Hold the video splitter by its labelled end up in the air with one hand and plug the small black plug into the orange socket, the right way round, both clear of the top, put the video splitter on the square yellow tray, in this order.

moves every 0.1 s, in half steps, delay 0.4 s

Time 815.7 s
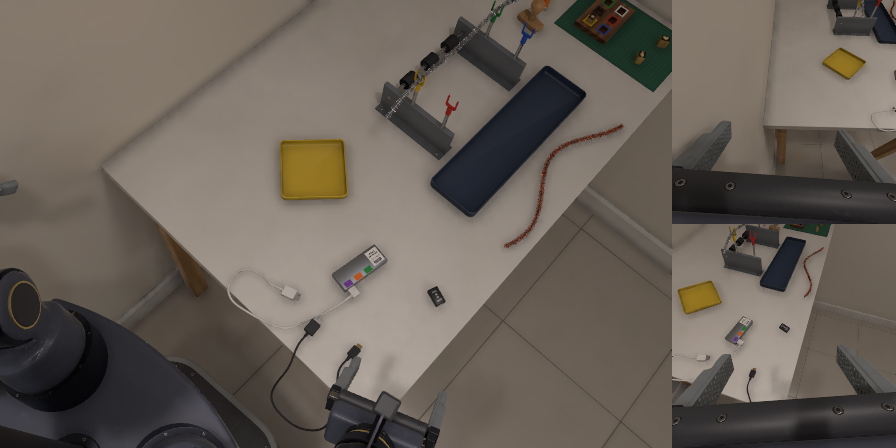C566 R535714288538562569591487461110e451658204 L385713368552564557570505429110e376662262

hold
R500504504500502500500 L512500503498502499500
R499512509501504503500 L534500506498508496500
R501522514500506504500 L557500510497512494500
R502528520500508504491 L574500513495516492495
R501534522500510507500 L589500515493518491500
R499538525500512507492 L602500516494522490491
R501540526500512507500 L608500517494524487500
R502542529500512507491 L611500517494524487492
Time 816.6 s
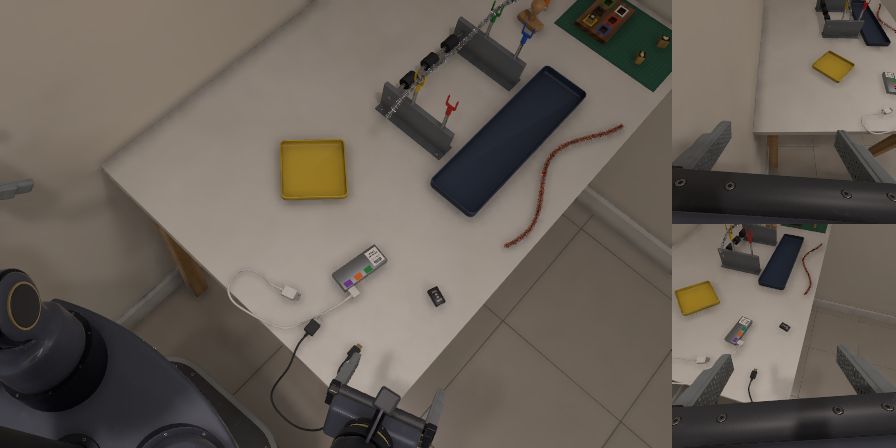C566 R535716290539562568590489459110e452657205 L391713369556563553567503426110e374661263

R502542529499512509500 L612506515494522490500
R501542526499512509492 L615512510495518492495
R501542526502512508500 L609520504494514494500
R499542525502512508491 L606526497496510495495
R499542525500512507500 L604534494497508498500
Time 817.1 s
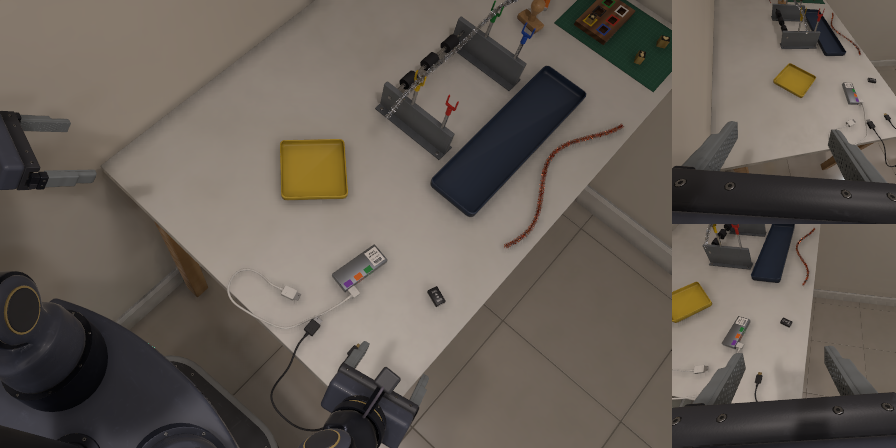C566 R535727297542565563586495449084e460652212 L420714373572560535550492414096e365654278

R497544524500512507492 L603540491497506501496
R496544523501512505500 L600546487499502502500
R497544521500510504491 L598550483501500503495
R496544519500508504500 L592552482500498504500
R492546518500508504491 L593554480499496506496
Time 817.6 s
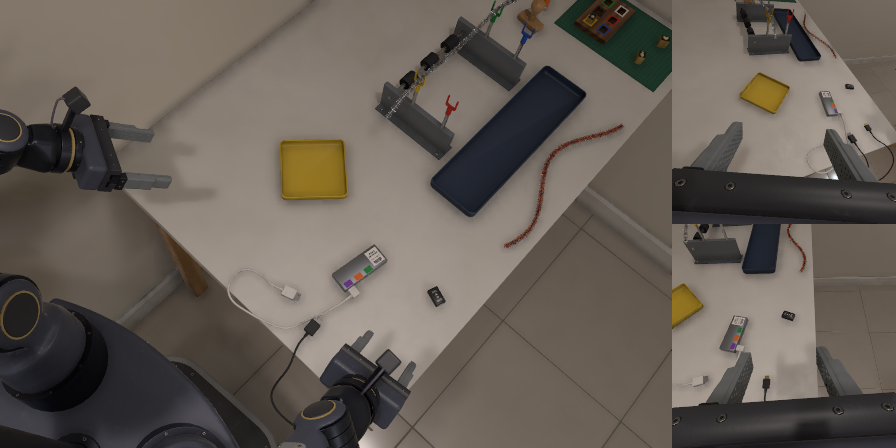C566 R536738303543568559580502440060e472647221 L448721373577559524540486409082e361648303

R488546516501508503500 L592556478500494507500
R488546512499506502492e577520527 L589558476502492508495
R485546510499504502500e581526524 L585562474501490510500
R485546505500504500491 L583562473501490510495
R484546504 L583564473501490510500
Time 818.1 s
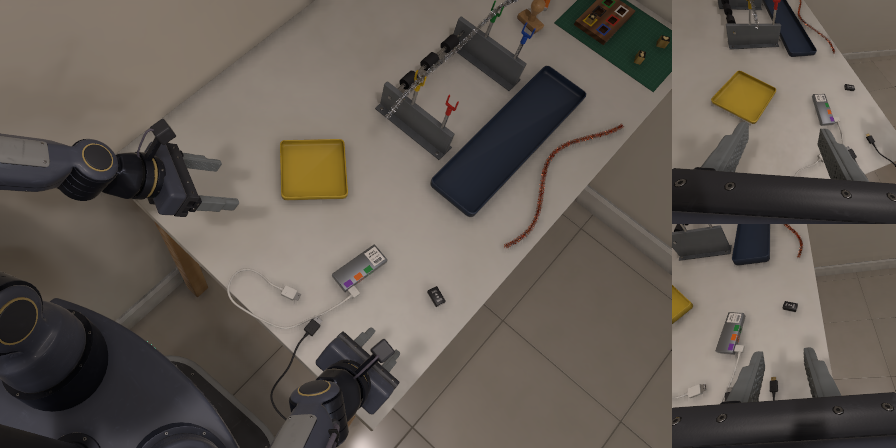C566 R534750309545570555574505433041e488647231 L473735369574563524541487410073e369648336

R481544500499502497500 L581562473502492508500
R479544499 L579562472501492510500
R478544498499500495500 L580564471499490509500
R479544497499498495500 L581564473499490509500
R479542497499498495500 L578562474502490508500
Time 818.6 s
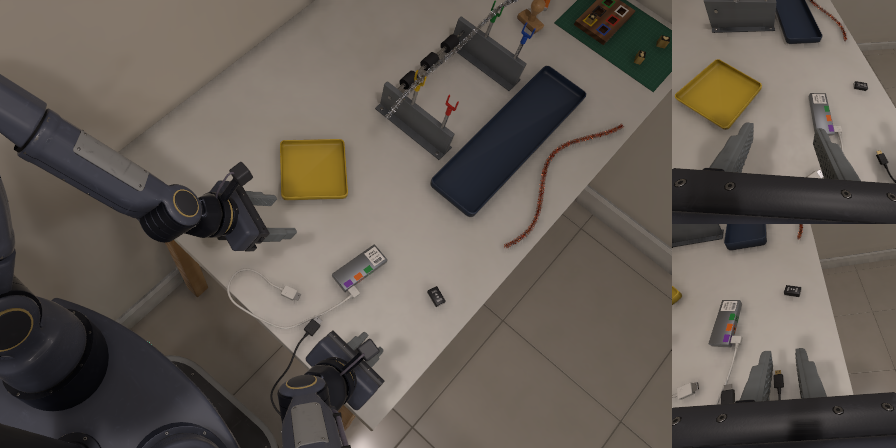C566 R531763311547570554572505430024e509654238 L495751362565569531549492413063e398658362

R479538497 L570554476502492508500
R480534498499498497500 L560546477500494507500
R485526498 L547534484500494504500
R488518500499500497500 L535526488501496503500
R493510500 L520516493501498503500
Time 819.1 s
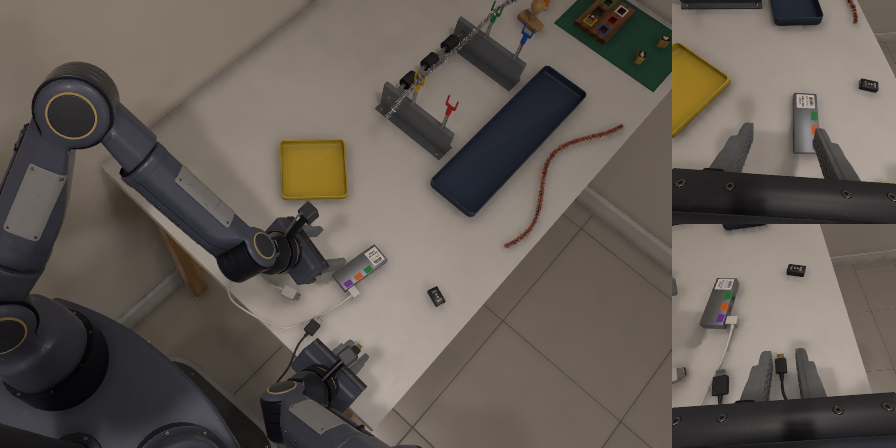C566 R526774311549569553572501431024e528667249 L516768355556574537557497418063e429672366

hold
hold
hold
hold
hold
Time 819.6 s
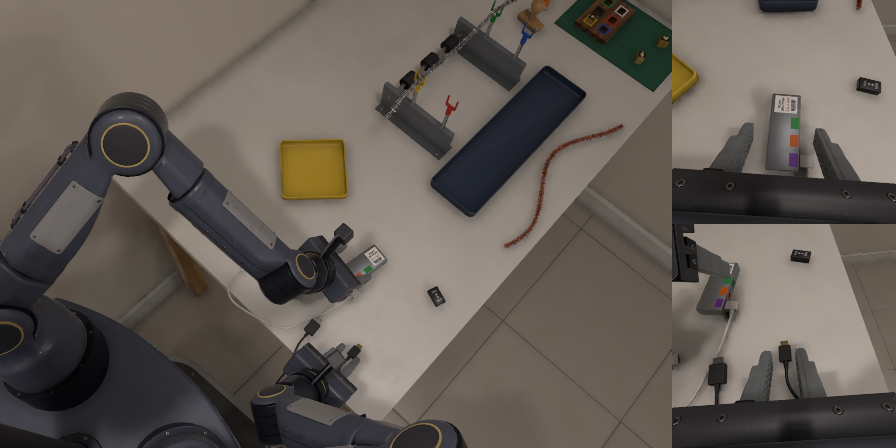C566 R523780311550568553572500431024e537678256 L527776352551577539560500420063e444681361

R497498498 L496496500
hold
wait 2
R499508502 L508508507
R501518503501498498500 L519516516
R502526504 L531524523500498500500
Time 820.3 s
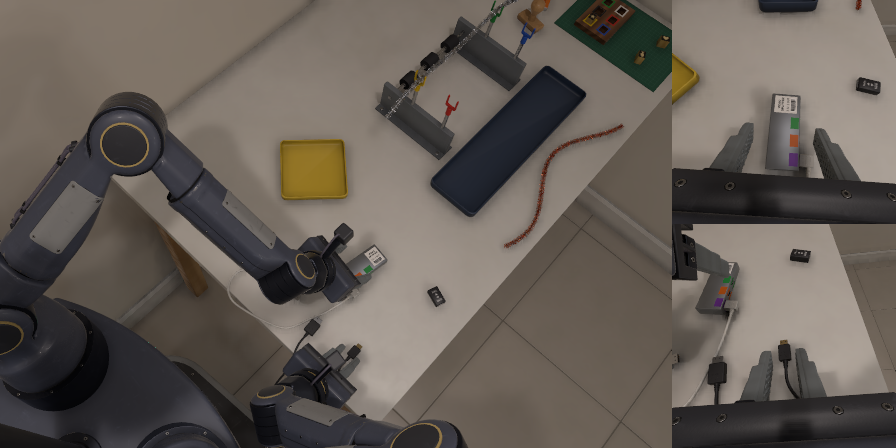C566 R523780310550568553572500431024e537679256 L526775352551577538560500420063e444681361

R502528504 L536528526
R501524505 L534530525
R500516504 L528532523
R499510502 L521528519
R498508499 L515522514
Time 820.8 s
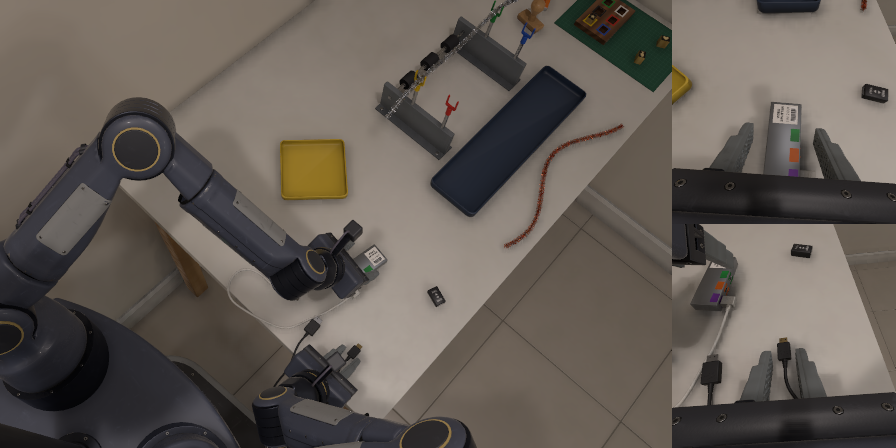C566 R524784311550568553573500432024e540684258 L531779355551577539561500420063e446685362

L508512507
L502508501
hold
hold
hold
